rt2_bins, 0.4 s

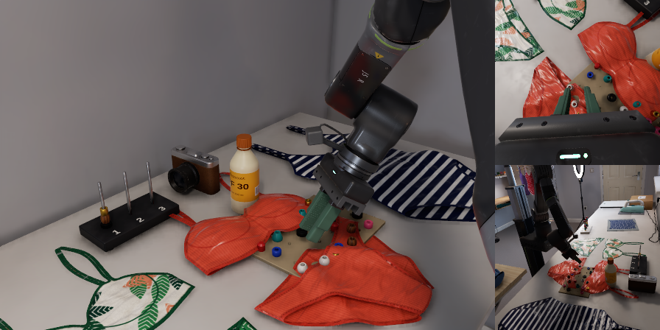R 524 -213 79, 23 45 -86, 90 -44 0, 26. Base. Camera 77 274 526, 70 -55 -45, -62 -78 -1

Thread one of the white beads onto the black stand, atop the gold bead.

0 115 118 114 127 128 130 196 128 128 128
